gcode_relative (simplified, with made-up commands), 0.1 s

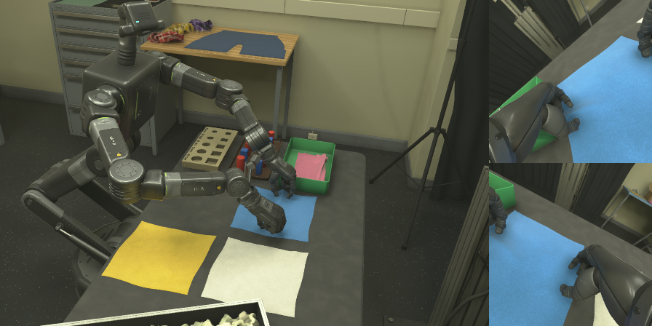R 650 -283 15, 0 24 -97, 100 0 -1, 23, tips 15 21 125, 15 73 125, 7 44 74, -10 40 66, -21 39 60. L 654 -92 14, 0 -2 -100, -100 1 0, 14, tips 16 -27 123, 15 -68 125, 7 -43 70, -10 -41 62, -22 -40 56. Base. Camera 812 -1432 932, -19 84 -51, 97 24 4

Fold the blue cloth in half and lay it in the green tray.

T1 G91 G1 X0.0 Y0.0 Z0.0 A0.0 B0.0 C0.0 S5.1
T2 G91 G1 X0.0 Y0.0 Z0.0 A0.0 B0.0 C0.0 S0.0
T2 M100 (thumb) 0.0 -1.9 -0.2
T2 M100 (index) 0.3 0.9 -0.1
